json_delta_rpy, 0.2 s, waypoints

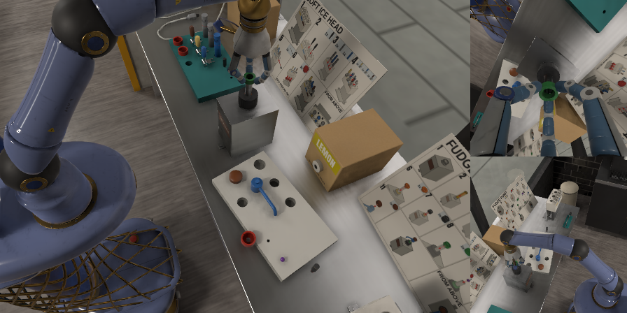R 596 98 275, 0 0 -100, 99 17 0, 26, tips 0 -21 146, 18 10 146, -19 11 146. Camera 343 -461 847, 19 50 -84, 94 -34 1

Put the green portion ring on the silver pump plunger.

{"arm": {"position": {"x": -0.6, "y": 0.1, "z": -2.4}, "rotation": {"roll": 0.1, "pitch": 0.0, "yaw": 0.0}, "grip": 0.08, "thumb": {"thumb_x": 0.0, "thumb_y": 9.8, "thumb_z": -4.1}, "index": {"index_x": -12.5, "index_y": -7.4, "index_z": -5.9}, "middle": {"middle_x": 12.2, "middle_y": -7.3, "middle_z": -6.2}}}
